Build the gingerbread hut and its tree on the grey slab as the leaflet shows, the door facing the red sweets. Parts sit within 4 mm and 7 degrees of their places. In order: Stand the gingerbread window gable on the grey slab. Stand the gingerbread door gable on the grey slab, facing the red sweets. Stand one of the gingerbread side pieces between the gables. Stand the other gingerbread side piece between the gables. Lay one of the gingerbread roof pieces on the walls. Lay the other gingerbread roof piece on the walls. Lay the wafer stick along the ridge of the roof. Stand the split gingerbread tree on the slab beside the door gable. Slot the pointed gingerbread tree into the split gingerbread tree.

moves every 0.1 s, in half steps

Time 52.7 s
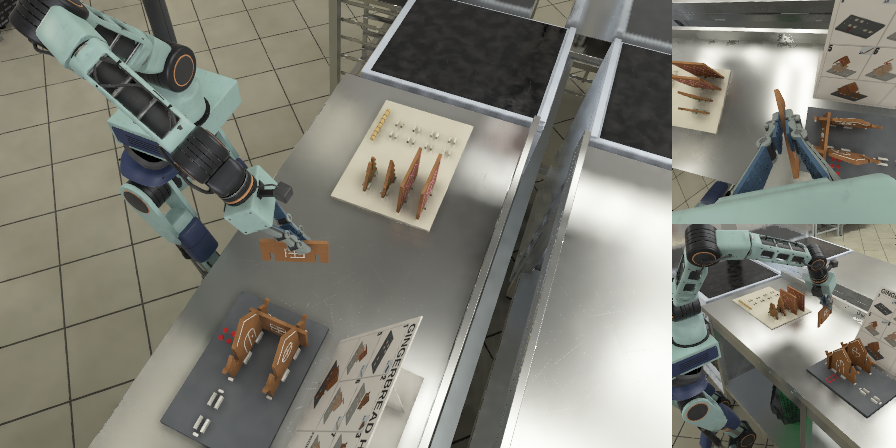C555 R482713384550586498494501400006e384630442

R461496412498522501500
R461500412500522500500
R461502414500522500500
R462506415498522501500e500520479
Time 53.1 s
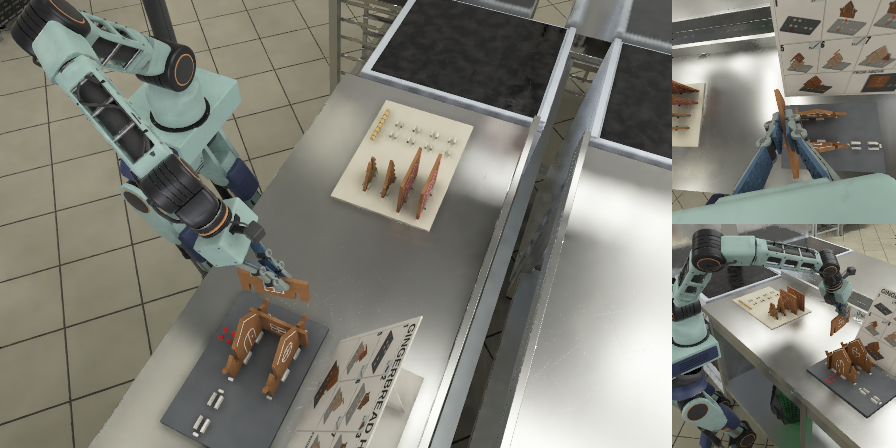C555 R474713365549586490478502403006e384633438

R463508419498522501500e499522477
R464514421498520501500e503524476
R467522424498518501500
R471532433498518501500
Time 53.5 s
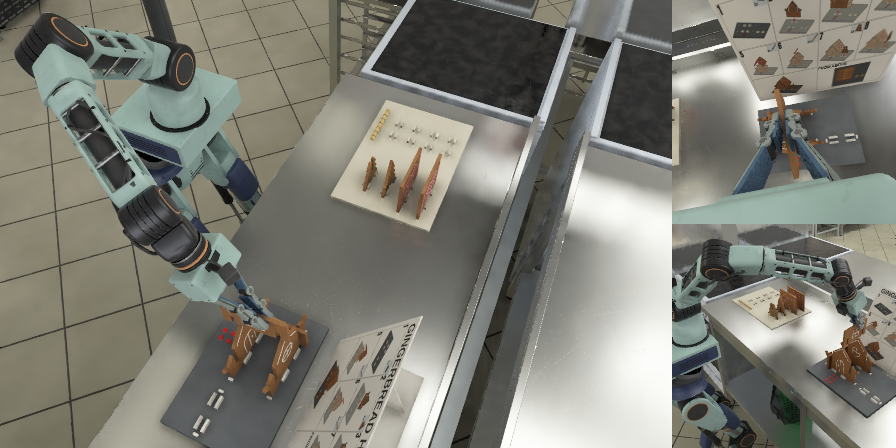C555 R466717348547587483464502407006e385639432

R475546445498516501500
R483550463498510501500
R490546482
R497532497500502500500
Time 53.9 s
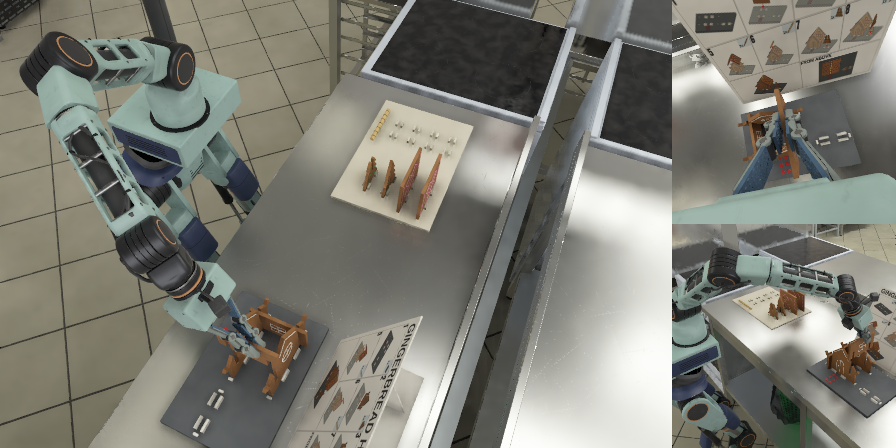C555 R463727341546587480458501409006e386645428

R500516500
hold
hold
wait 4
R501516502e490510495
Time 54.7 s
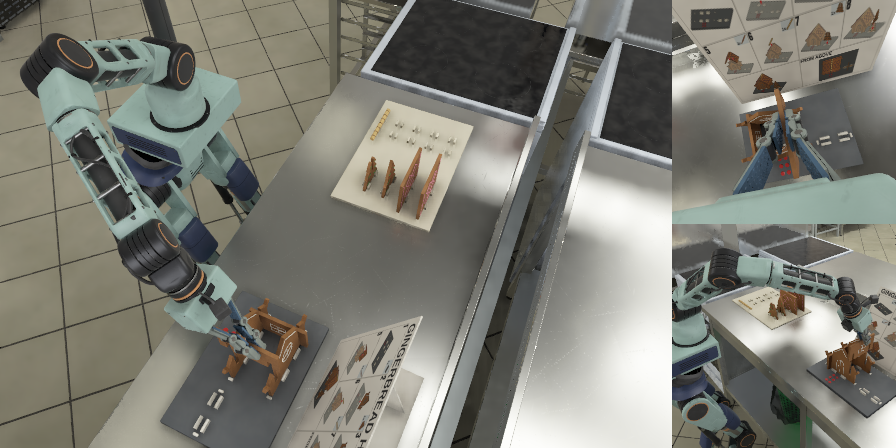C555 R463728341546587480458501409006e386645427

R501532502499498498500e489518491
R500542500e493518490
R498542501e497518489
R500542500e499516490
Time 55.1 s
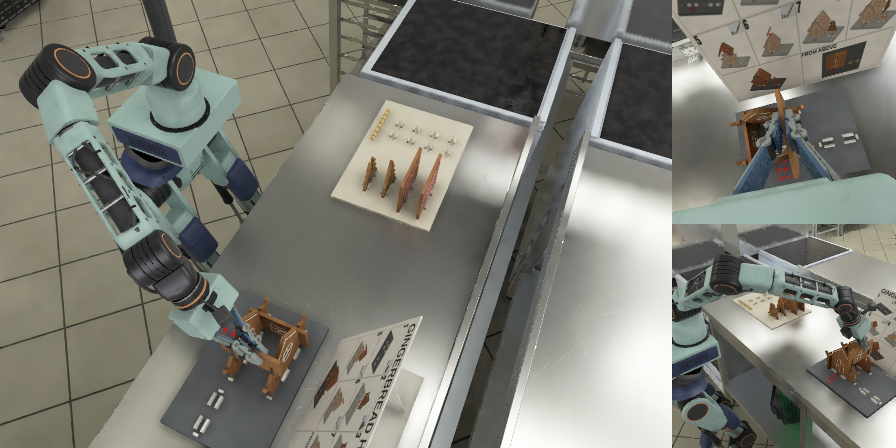C555 R463735341547586480459501409006e384649425

R500544500e499518490
R500542500e499518490
R501544502e500518487
R501542502e500518487
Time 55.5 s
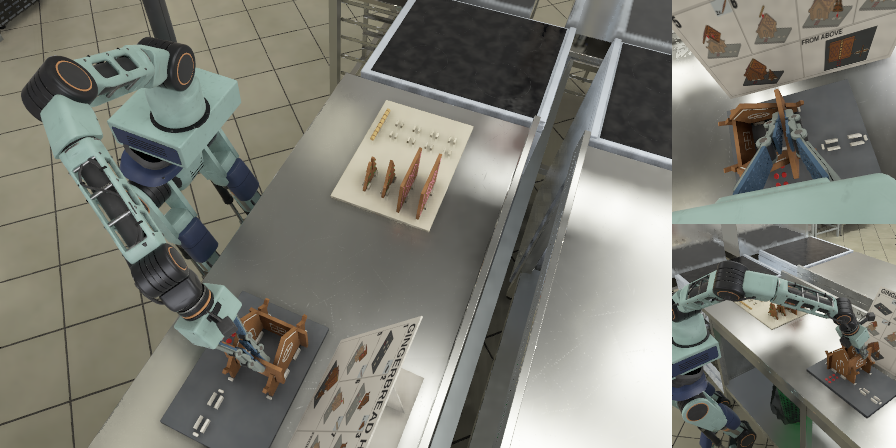C555 R463745341547586480458501409006e384653422

R501540502
R501534502
R502524501
R501514502
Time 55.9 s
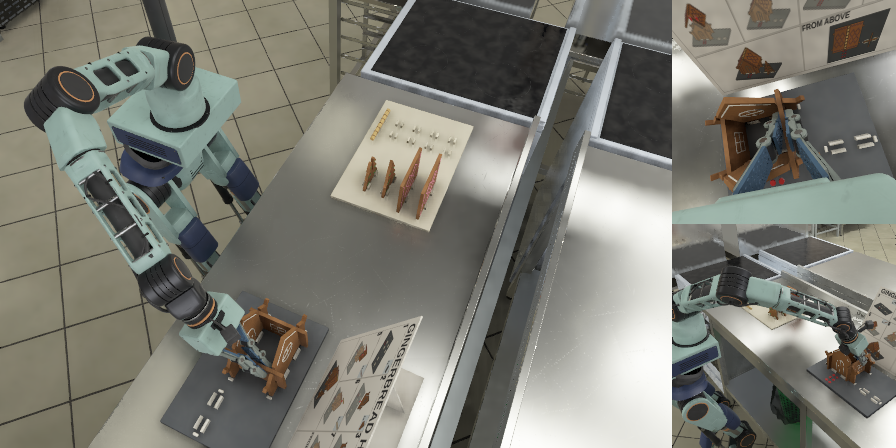C555 R463753341547586480458501409006e384656420

R501506502
hold
hold
hold
R501500502500500500521
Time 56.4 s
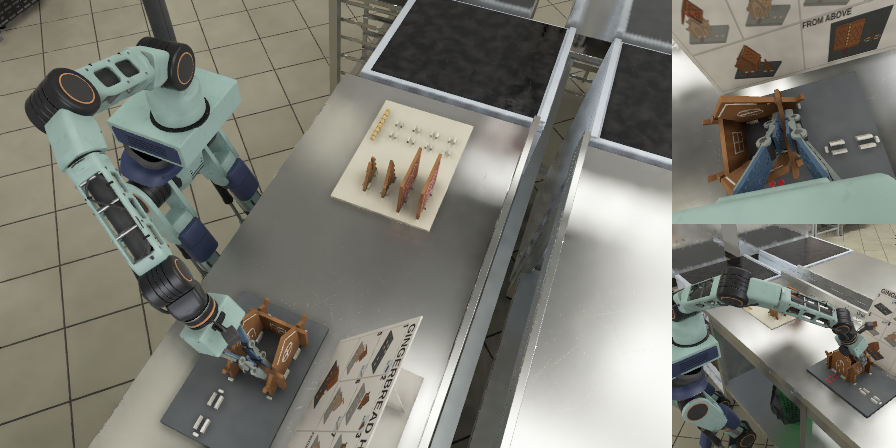C555 R463754341547586480458501409006e384657420

hold
hold
R499500498
hold
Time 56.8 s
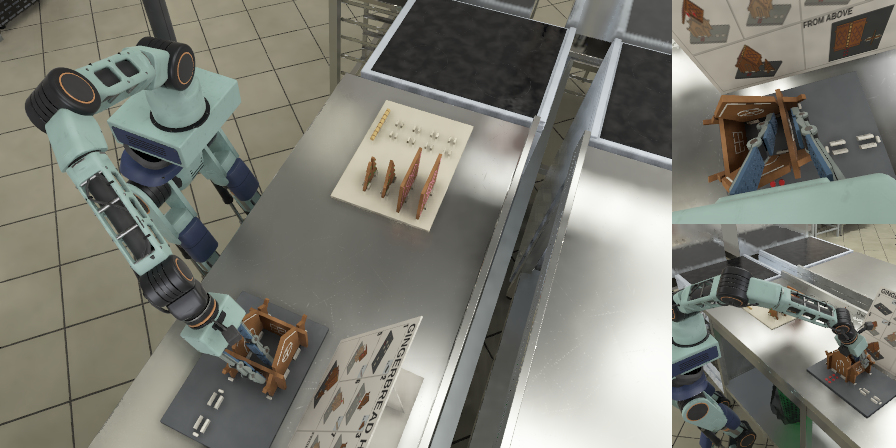C555 R463754341547586480458501409028e384657420

hold
R496490501
R487476506
R480460508
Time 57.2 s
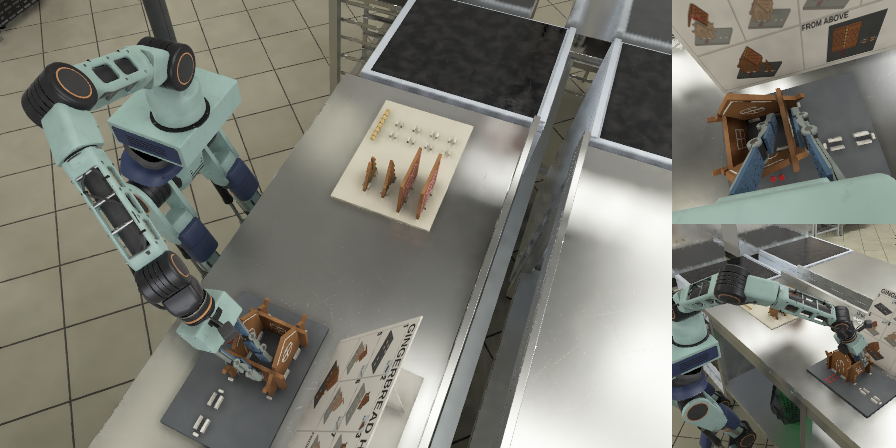C555 R461751342547586479458501409028e383655422

R474448512
R474438510e475470527
R478424509
R498428520502492499500
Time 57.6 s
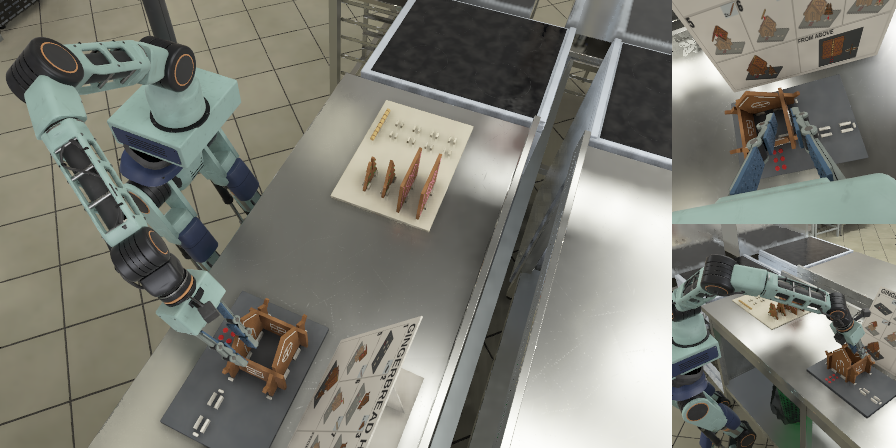C555 R456738344546586479458500409028e379647428

R533442540502480499500
R559464555500472500500
R572482566499466498500e510498497
R574496572499464498500e509510489
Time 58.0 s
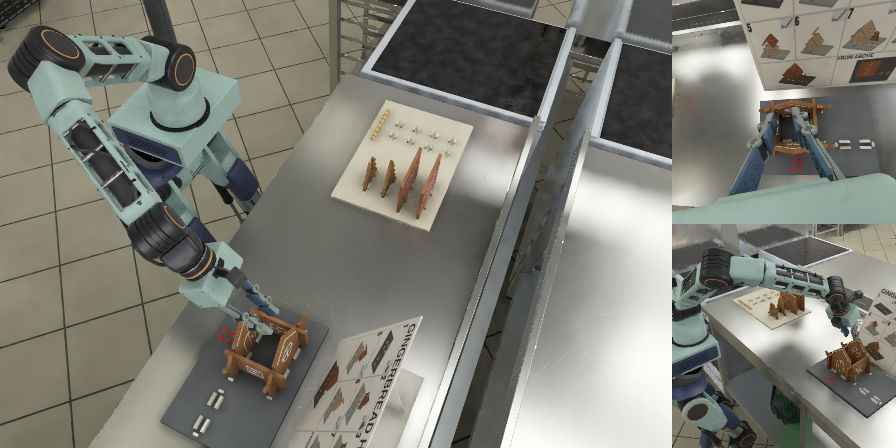C555 R467729356550586488477500403028e380644430

R573502570501464498500e515512487
R574504572501464498500e522514483
R573506570499464498500e526516482
R574508572499462498500e531520478
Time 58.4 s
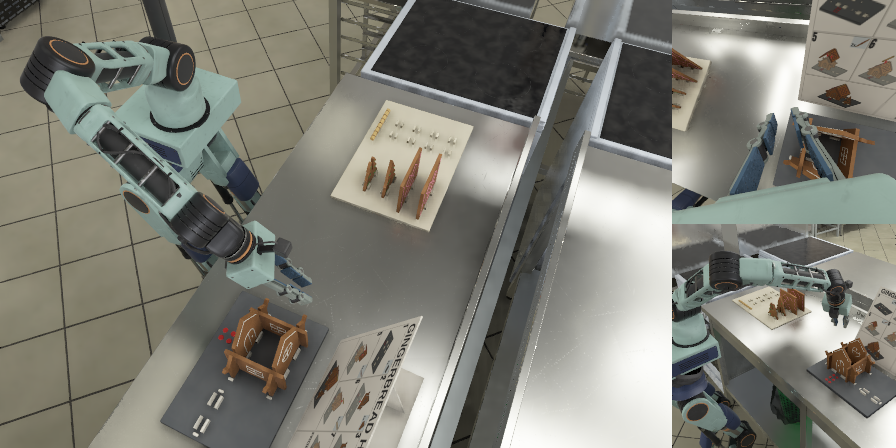C555 R483730371552585503504500400028e385646427

R573508570502464499500e535520479
R573510570502464499500e541522477
R573512568499464498500e544524478
R571512570501464498500e548528479
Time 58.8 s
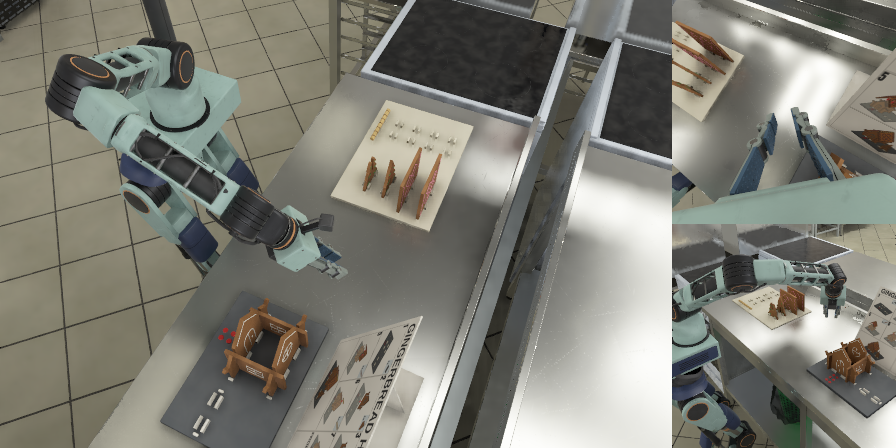C555 R501732389549585519535500406028e394651422

R571510570501466498500e555528481
R573510570501466498500e560528484
R571510570499464498500e565528487
R568512567500466500500e568530490
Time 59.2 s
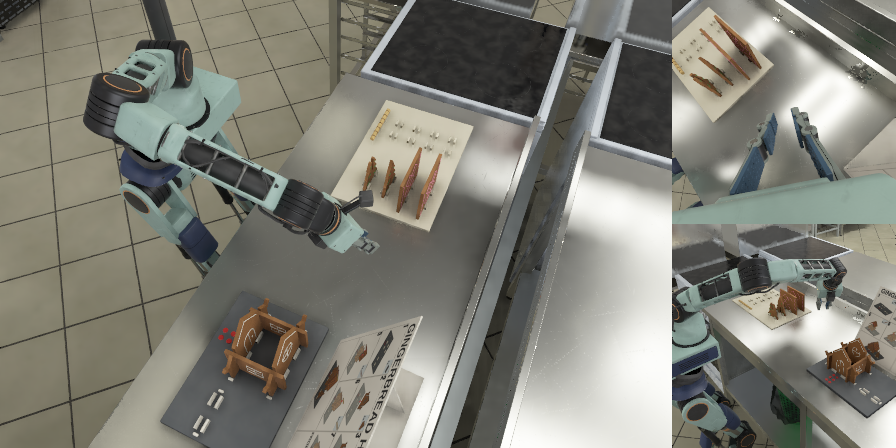C555 R517734404543584532559500419028e407657419

R568512567502468499500
R568512565501468498500
R565512562499468498500
R563512562499470498500
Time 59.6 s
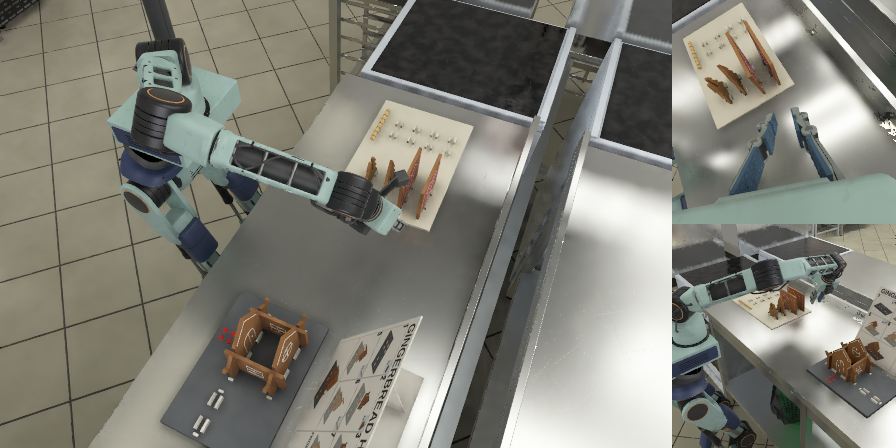C555 R532737419534584542577500437028e424664418

R562514561499472498500e576538510
R560516559502472499500
R554516555502474499500
R544516547499480498500
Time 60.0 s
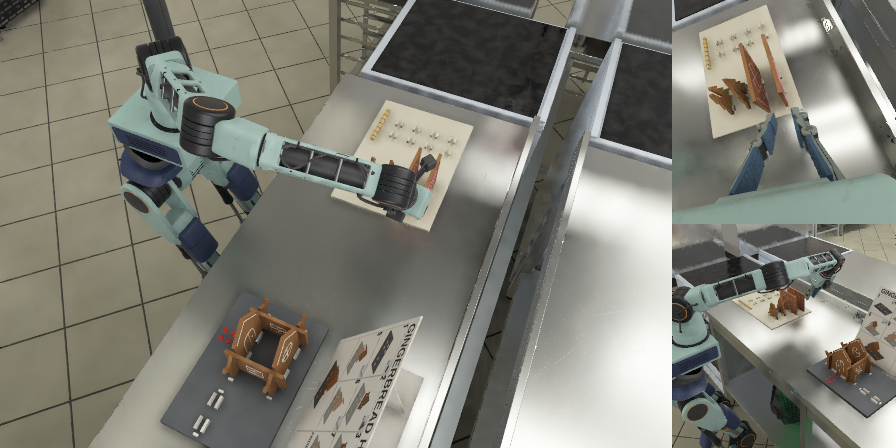C555 R544741432525583550589501454028e442672422

R532516536499486498500
R519514521500492500500
R509508510500498500500
hold
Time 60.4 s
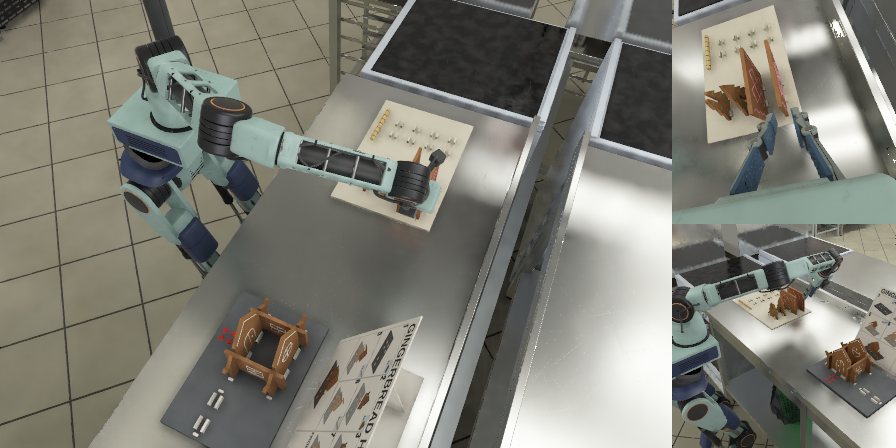C555 R548743436523583551591500459028e449675425

hold
hold
hold
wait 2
R502514506
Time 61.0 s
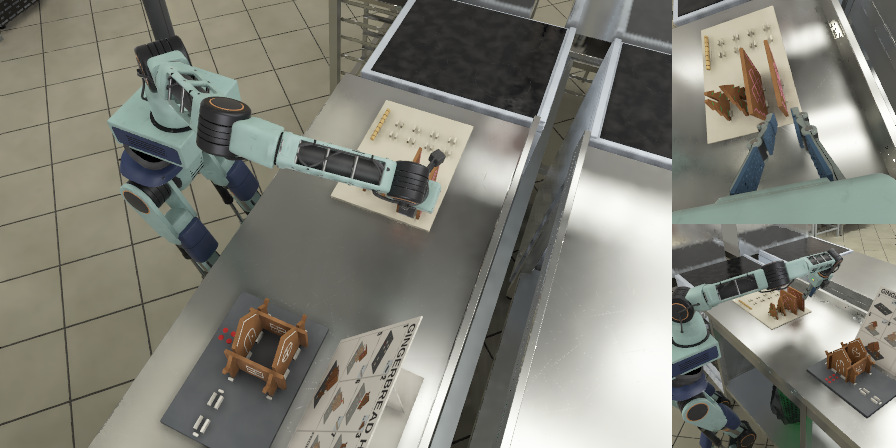C555 R548743436523583550591500458028e448675425

R502528514
R506534521
R509534522
R510532520e506518498
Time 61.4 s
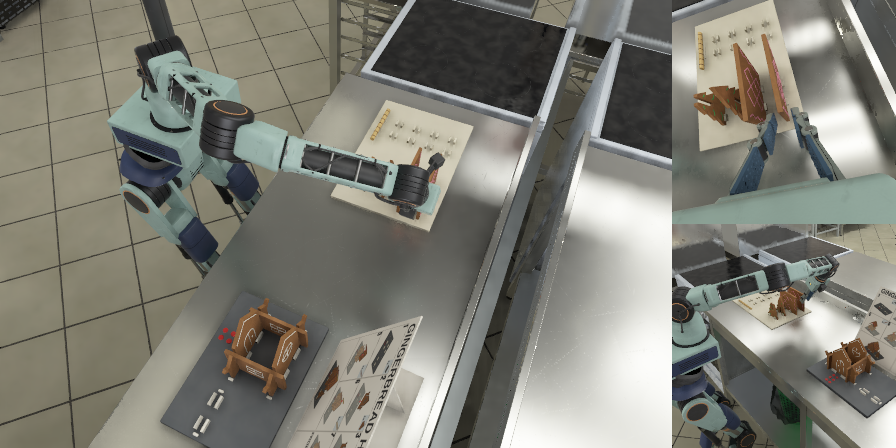C555 R550751440523583551591500459028e449677425

R507528515
R505516509
R501506504
hold
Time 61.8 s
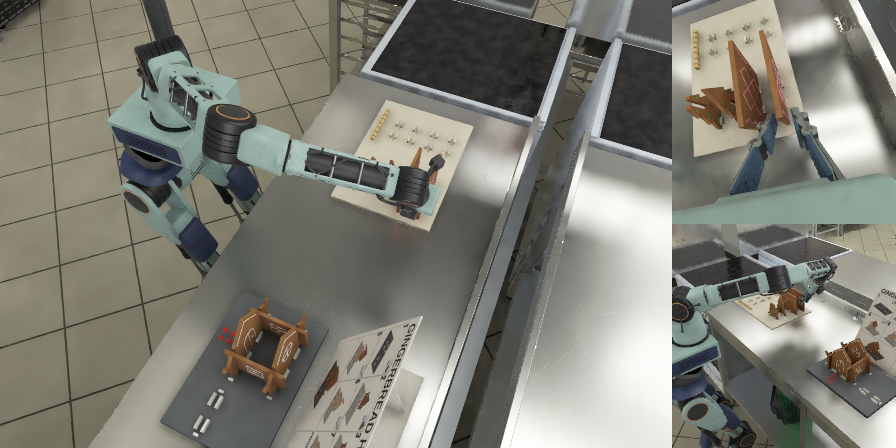C555 R551754442523583551591500458028e450679425

hold
R500500500500500500472
hold
hold
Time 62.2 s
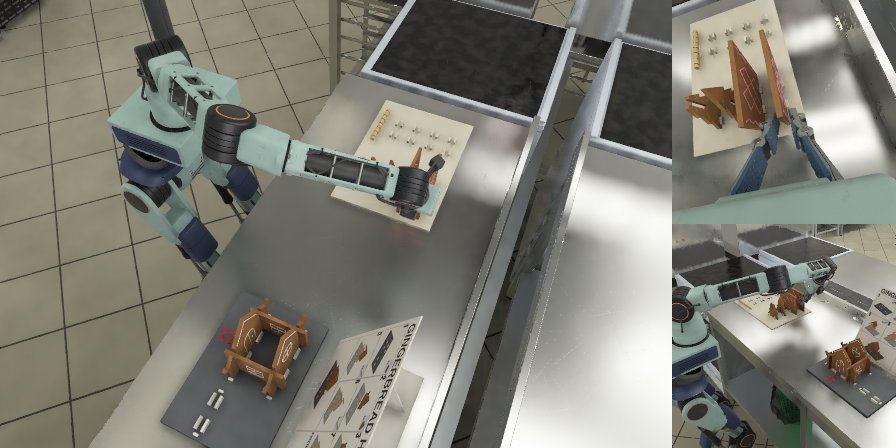C555 R550754442523583550591500458014e450679425

hold
hold
hold
R500496500
